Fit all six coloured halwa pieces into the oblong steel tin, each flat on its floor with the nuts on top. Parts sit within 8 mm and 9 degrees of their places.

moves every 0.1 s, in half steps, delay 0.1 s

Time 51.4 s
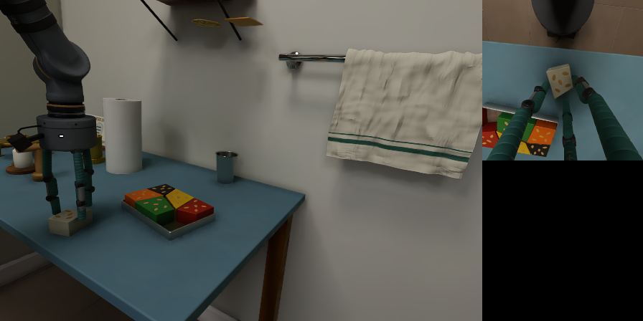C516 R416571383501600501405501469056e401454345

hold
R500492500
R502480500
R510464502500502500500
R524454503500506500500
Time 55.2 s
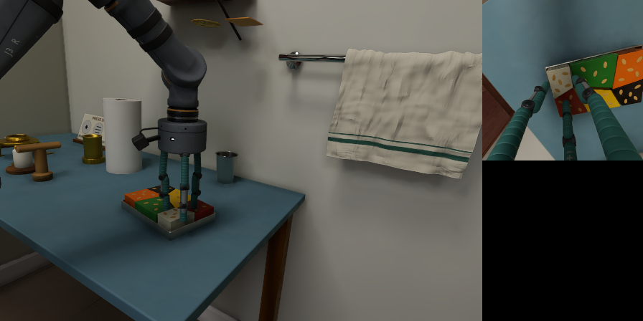C516 R473569388501600502402501519057e435463354

hold
hold
hold
hold
R500496500
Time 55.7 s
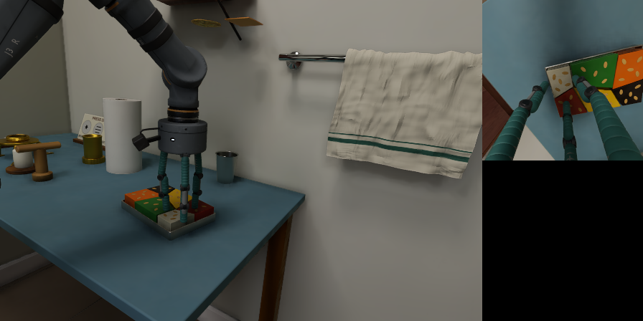C516 R473569388501600502402501519062e435463354

R498490500
R498476500501500496500
R497464497503500495540
R492458492508500492540
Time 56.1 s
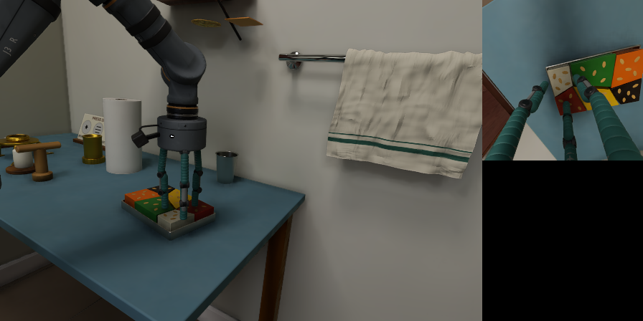C516 R473565388503600503402502519063e432461351

R489456487514500485540
R483454484519500480540
R480452481521498478539e415474433
R482456481521500478500
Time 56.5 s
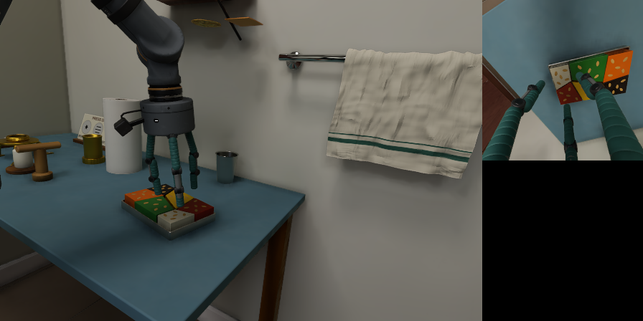C516 R470556385513598512403511520082e422456342

R485464486516500483500
R492476492511500488500
R495486495506500493500
R497494497502500499500
